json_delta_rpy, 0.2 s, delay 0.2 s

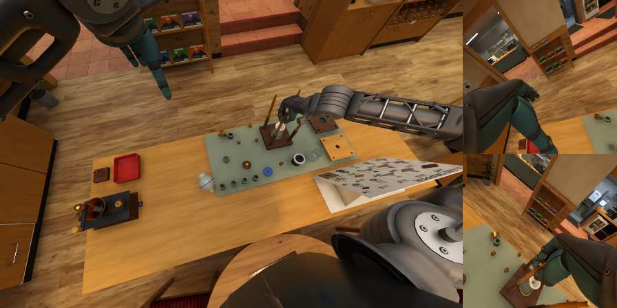R 420 -409 272, -1 0 -100, 99 -12 -1, 2, tips 14 38 124, 25 56 125, 5 54 125, -10 43 55. L 531 -39 563, 0 0 -100, -100 0 0, 96, tips 15 12 123, 21 -106 124, 4 -106 125, -13 -107 122. Head -31 67. Camera 210 -30 797, 33 -20 -92, -52 -86 0

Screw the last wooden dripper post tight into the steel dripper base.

{"right": {"position": {"x": 1.1, "y": 0.9, "z": 0.9}, "rotation": {"roll": 0.1, "pitch": 0.0, "yaw": -23.6}, "grip": 0.00}}
